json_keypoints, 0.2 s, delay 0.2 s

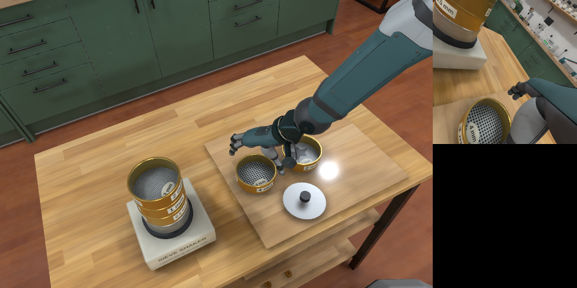R 592 309 88, 0 0 -100, 88 48 0, 96, tips 15 -22 117, 21 116 118, 4 116 119. Base. Camera 184 601 763, 59 -27 -77, -49 -87 -7
{"arm": {"points": [592.6, 309.3, 208.1, 541.4, 281.4, 88.3, 643.2, 337.1, 88.0], "thumb": [15.1, -22.5, 117.3], "index": [21.1, 115.9, 118.2], "middle": [3.8, 116.3, 119.1]}, "base": [0.0, 0.0, 0.000]}

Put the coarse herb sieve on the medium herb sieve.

{"arm": {"points": [592.3, 309.3, 164.3, 540.9, 281.2, 44.5, 642.7, 336.9, 44.1], "thumb": [15.1, -22.7, 117.2], "index": [21.1, 115.2, 117.8], "middle": [3.8, 116.3, 119.0]}, "base": [0.2, 0.0, 0.000]}
